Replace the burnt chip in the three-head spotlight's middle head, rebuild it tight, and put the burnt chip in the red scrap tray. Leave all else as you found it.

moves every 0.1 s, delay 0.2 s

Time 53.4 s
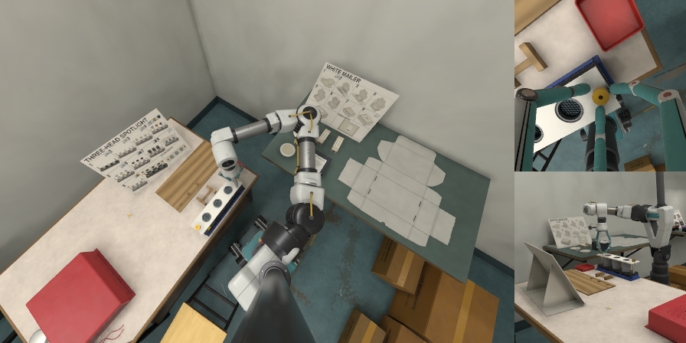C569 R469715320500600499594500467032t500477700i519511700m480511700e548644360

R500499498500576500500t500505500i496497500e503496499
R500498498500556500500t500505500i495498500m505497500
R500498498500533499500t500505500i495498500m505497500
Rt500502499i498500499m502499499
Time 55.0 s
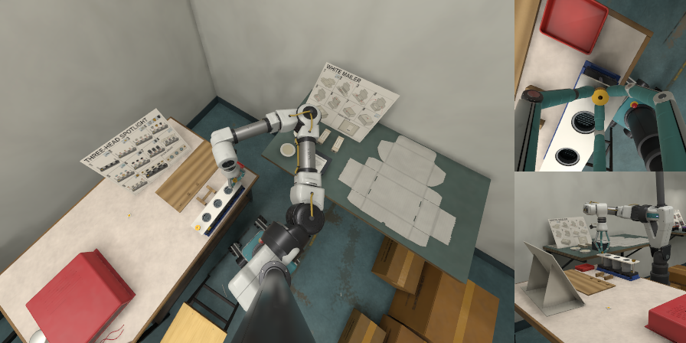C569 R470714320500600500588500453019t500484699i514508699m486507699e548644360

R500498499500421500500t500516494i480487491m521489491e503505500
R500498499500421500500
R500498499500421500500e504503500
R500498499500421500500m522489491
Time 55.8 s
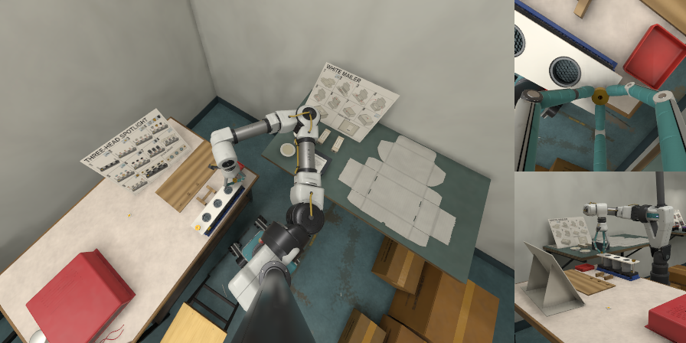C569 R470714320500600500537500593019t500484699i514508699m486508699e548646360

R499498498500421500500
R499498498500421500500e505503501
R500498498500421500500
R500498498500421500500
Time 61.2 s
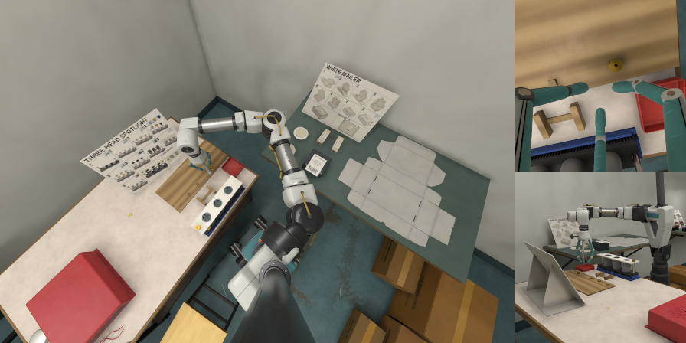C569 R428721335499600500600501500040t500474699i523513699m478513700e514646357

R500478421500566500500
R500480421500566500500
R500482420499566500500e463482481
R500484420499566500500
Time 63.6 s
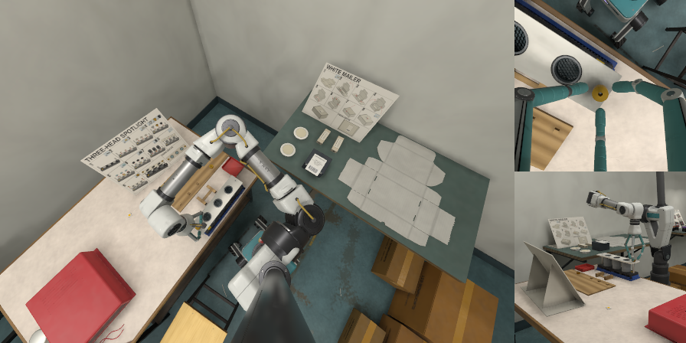C569 R428714262500600500446500416037t500475699i522512699m479512700e478625333

R500500499t500504500i496498500m504497500
Rt500504500i496498500m504497500
Rt500504500i496498500m505497500
Rt500504500i496498500m501500500
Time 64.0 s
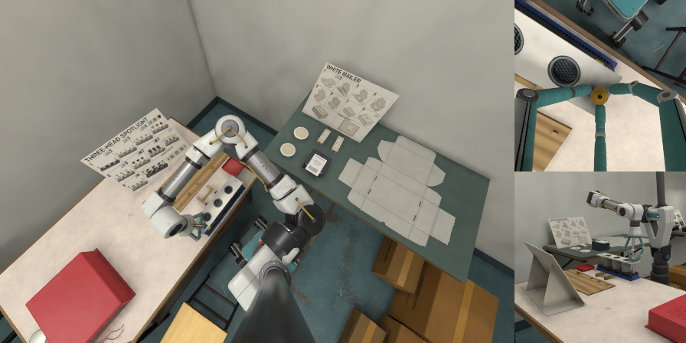C569 R428715262500600500446500416025t500480699i517510699m485509700e478625333

Rt500501500i498499499m502499499
Rt500506498i491494497m510494496
Rt500512496i484490494m518489493
Rt500511496i485491494m516490494
R500499499500496500500m514491494
R500499499500476500500
R500499499500453500500i487491495
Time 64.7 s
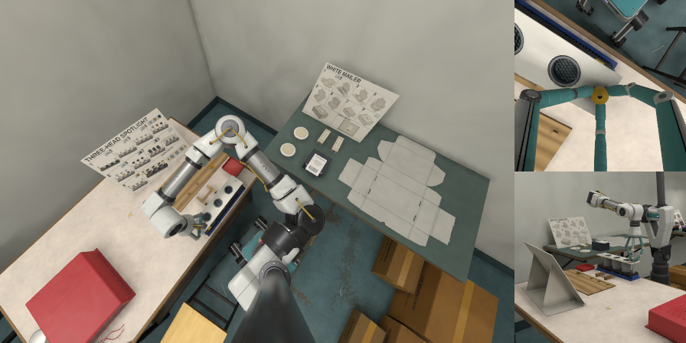C569 R428716262500600500446500416020t500483699i514509699m487508699e478625333

R500499499500434500500
R500499499500425500500
R500499499501422500500
R500499499501421500500t500511496i486488493m518491493e499512503
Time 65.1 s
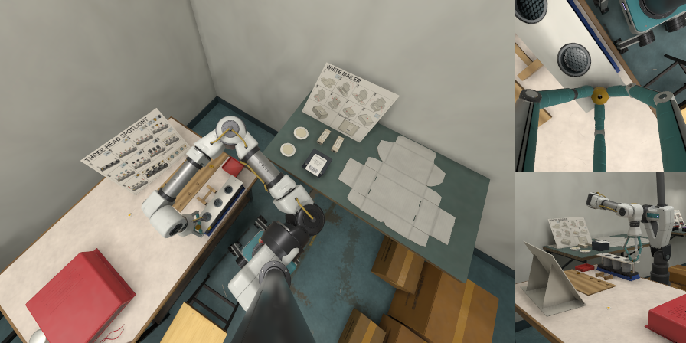C569 R428716262500600500500500400019t500483698i513509699m486507699e477629335

R500499499501421500500t500513496i483487493m520491492
R499499498500420500500t500514496i481486492m522489491
R499499499500420500500
R499499499500420500500
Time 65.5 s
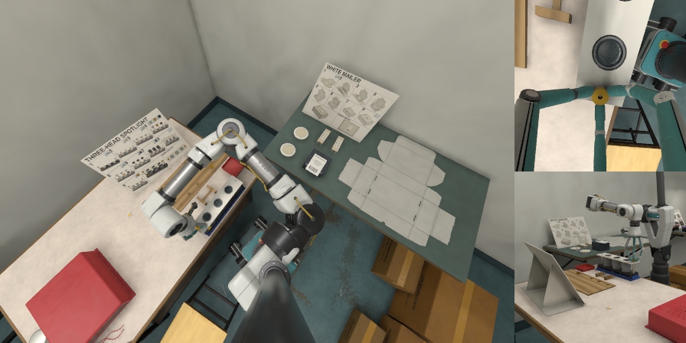C569 R428716262500600500575500434019t500484698i514509699m487508699e477633336

R499499499500420501500
R500499498501421501500
R500499498500421501500
R499499498501420500500e499508501
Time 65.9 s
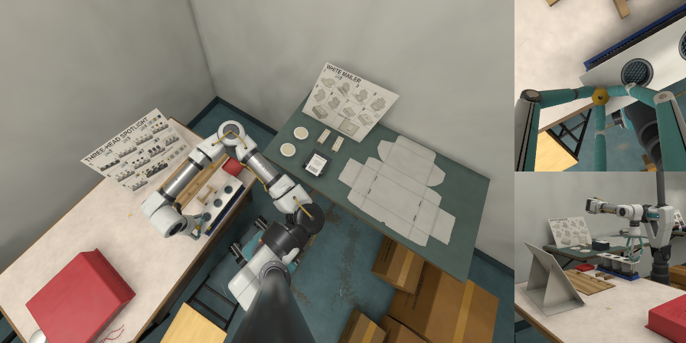C569 R428716262500600500599500513019t500484698i514509699m487508699e476637336

R499499498500420500500
R499499498500420500500
R499499498500420500500
R499499498500420500500
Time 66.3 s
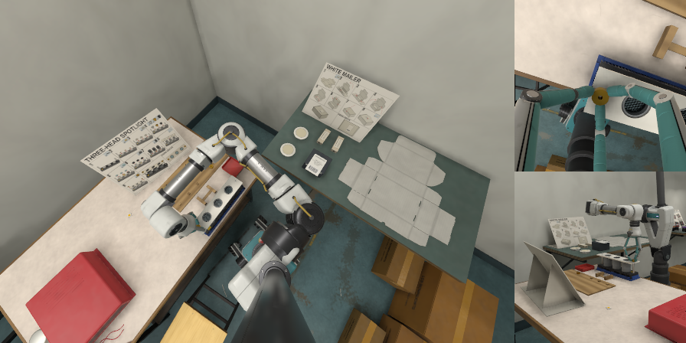C569 R428715262500600500556500583019t500484698i513509699m486508699e476640336

R499499498500420500500
R499499498500420500500m523490491
R500499498500420501500e501505501
R500499498500420501500
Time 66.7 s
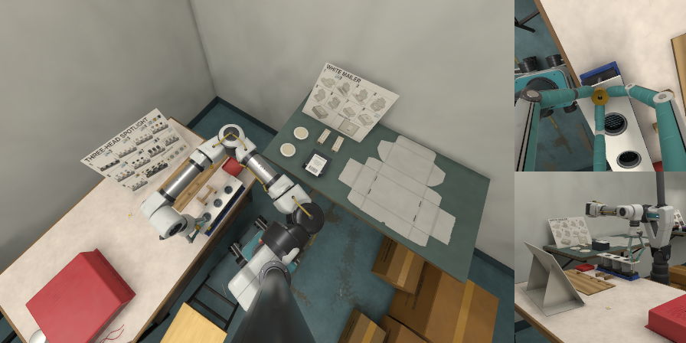C569 R428715262500600500475500597019t500484699i513509699m486507699e475643336

R500499498500420500500t500514495i483486492
R500499498500421500500
R500499498500421500500
R500499498500424500500
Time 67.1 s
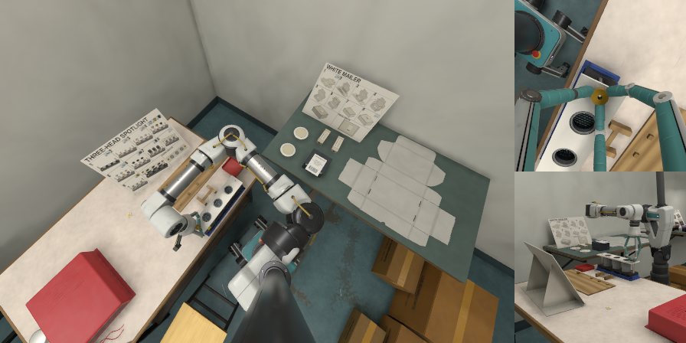C569 R428715262500600500411500545019t500483699i513508699m487507699e475645336

R500499498500444500500
R500499498501467500500
Rt500512496i485489493m519492492
R500499498500495500500t500509497i488491495m516494494
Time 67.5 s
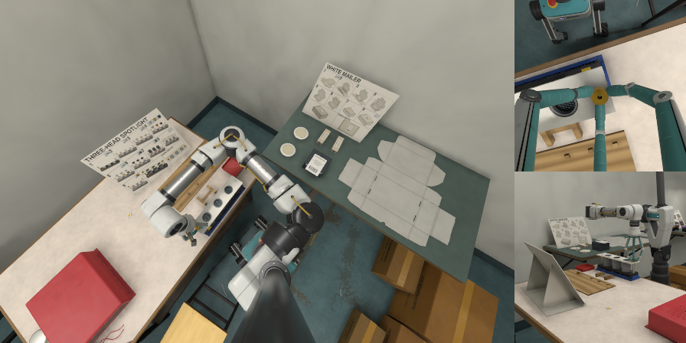C569 R428715262500600500402500480019t500483699i514508699m487507699e475647337

hold
hold
hold
R500499498500477500500t500507498i491493496m512495496
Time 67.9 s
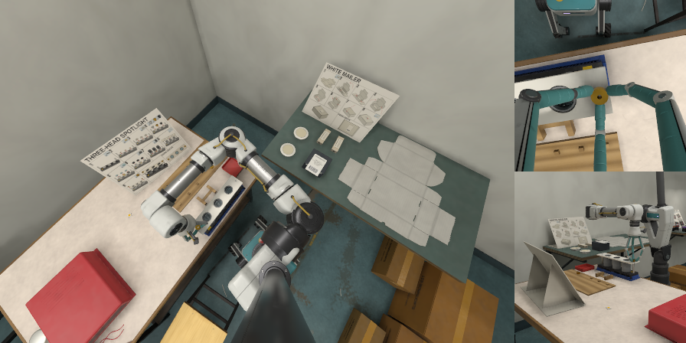C569 R428715262500600500403500476019t500483699i514508699m487507699e476647337

R500499498501457500500t500503499i497498499m504498499
R500499498501456500500t500499500i501500500m499500500
R500499498501474500500t500499500i501501500m499501500
R500499499500510500500t500498500i502501500m499502500
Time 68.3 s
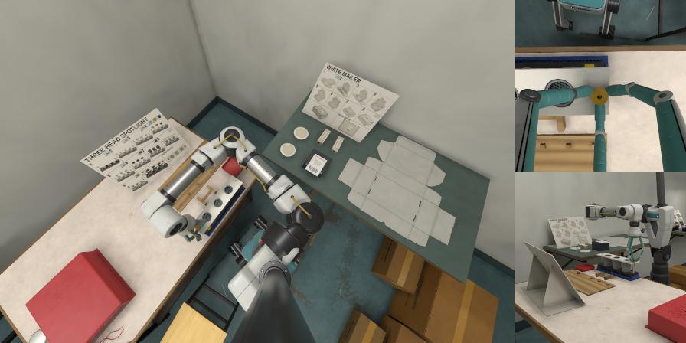C569 R428715262500600500415500447021t500482699i514508699m485507700e475647337

R500499499500542500500t500498500i502501500m499502500
R500499499500564500500t500497500i502501500m498502500e502493501
R500499499500574500500t500498500i503501500m497502500
R500499499500577500500t500500501m497502500
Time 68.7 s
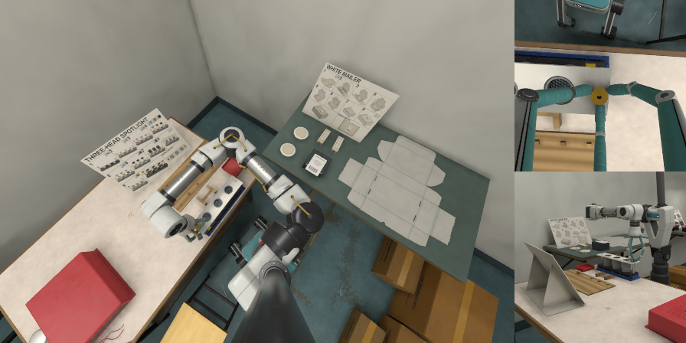C569 R428715262500600500405500470027t500479699i517510699m484509700e475647337

R500499499500578500500i502501500
R500499499500578500500t500500501
R500499499500578500500t500499500
R501499499500578500500
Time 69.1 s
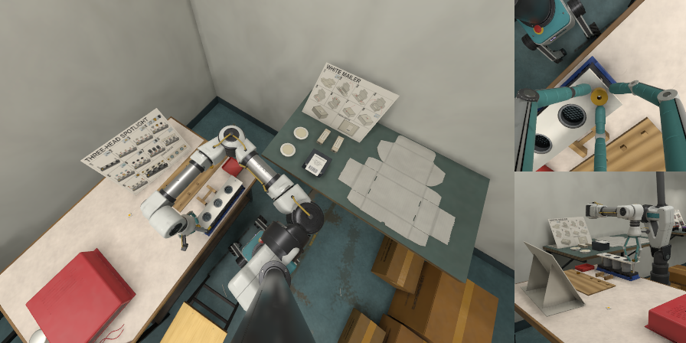C569 R428715262500600500413500550031t500479700i519511699m481511700e475645337

R501499499500578500500
R500500499500579500500e503492502
R500500498500579500500
R500499498500579500500
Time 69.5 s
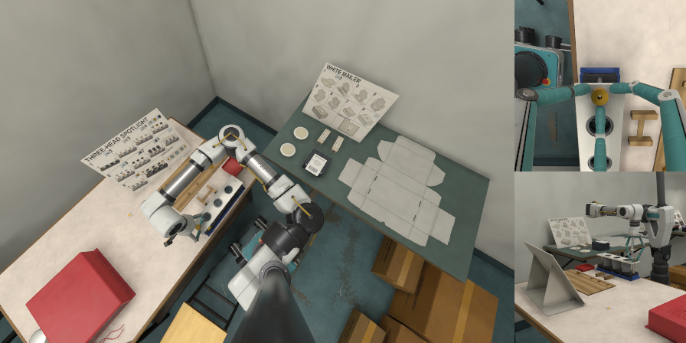C569 R428715262500600500478500598032t500478700i519511699m481511700e476643337

R500499499500578500500
R500499499500578500500
R500499499500578500500
R500499498500578500500
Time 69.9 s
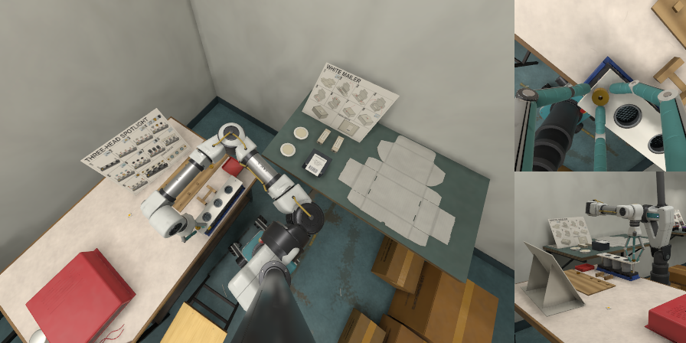C569 R428715262500600500558500581032t500478700i519511699m481511700e476640337

R500499498501578500500e502488500
R500499498501579500500
R500499499500579500500
R500499499500579500500
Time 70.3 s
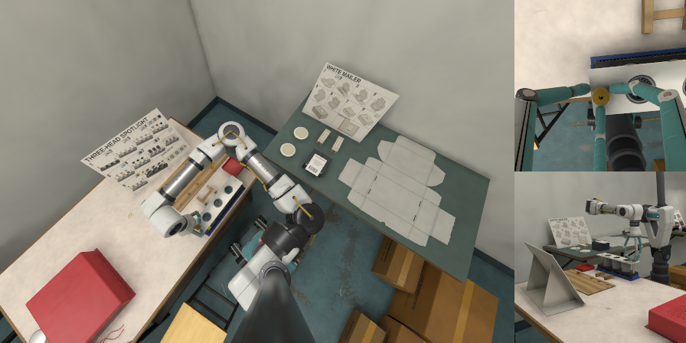C569 R428715262500600500599500511032t500478700i519511699m481511700e476637336

R500499499500578500500
R500500499500578500500
R500499498500578500500
R500499498500578500500e502485497
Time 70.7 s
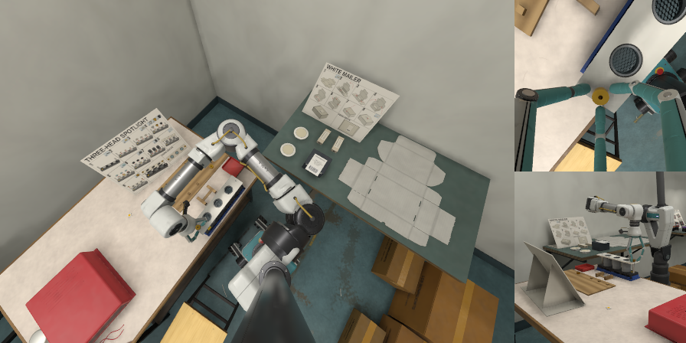C569 R428715262500600500575500434032t500478700i519511699m481511700e477633335

R500499499500579500500t500503500i498499500m503498500
R500499499500579500500t500505500i496498500m505497500
R500500499500575500500t500505500i496498500
R500499499500555500500t500505500i496498500m505497500
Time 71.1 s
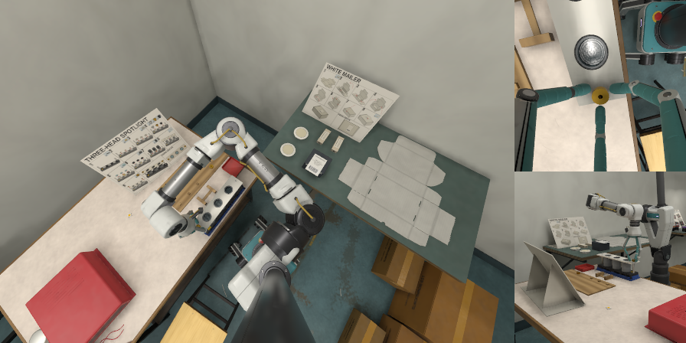C569 R428715262500600500501500400027t500480700i518510699m483510700e477628334

R500499499500532500500t500501500i496498500m505497500
Rt500502499i499500499m502499499
Rt500508497i491496497m508494496
Rt500514495i483492494m516489493
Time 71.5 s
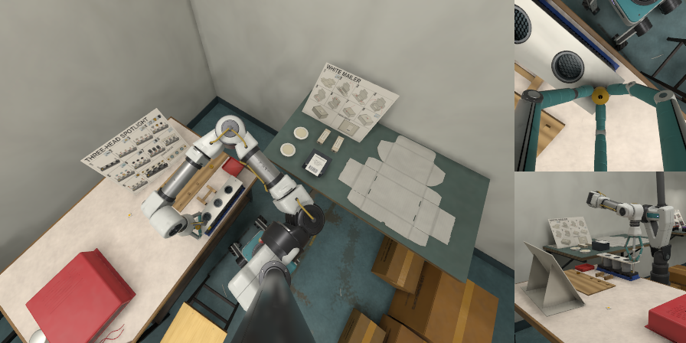C569 R428715262500600500455500411022t500482700i516508700m486509700e478626334

Rt500517494i478489492m520486491
R500499498500496500500
R500499498500477500500
R500499498500454500500
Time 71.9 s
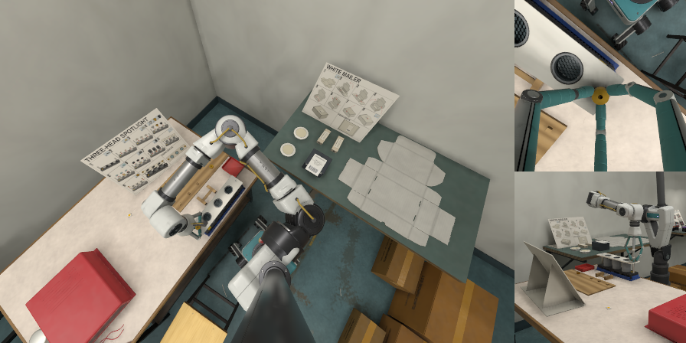C569 R428715262500600500454500411019t500484699i514508699m487508699e478626334

R500499498500436500500m520487491
R500499499500427500500i481488492m522489491
R499499499500423500500
R500499499501422500500
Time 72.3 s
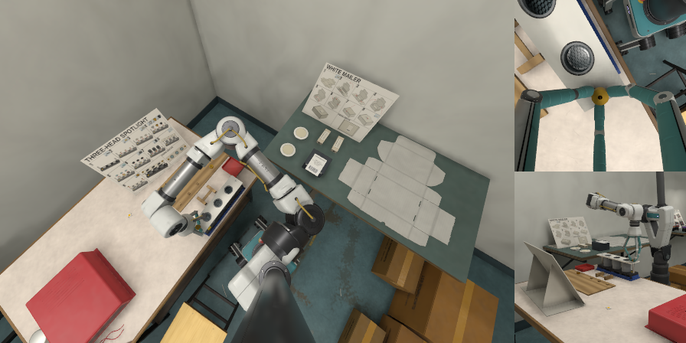C569 R428715262500600500508500400019t500484699i513509699m486507699e477630335

R500499498501422500500e499512503
R500499498501422500500
R500499498500422500500
R500498499500421500500i482487492
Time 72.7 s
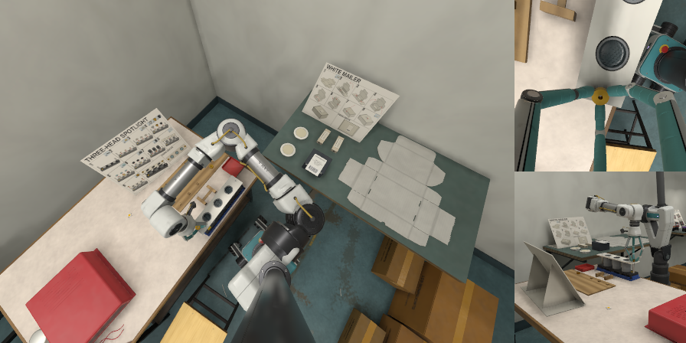C569 R428715262500600500579500439019t500484699i513509699m487507699e477634336

R500498499500421500500
R500499499500421500500
R499499499500422500500e500509502
R499499499500422501500
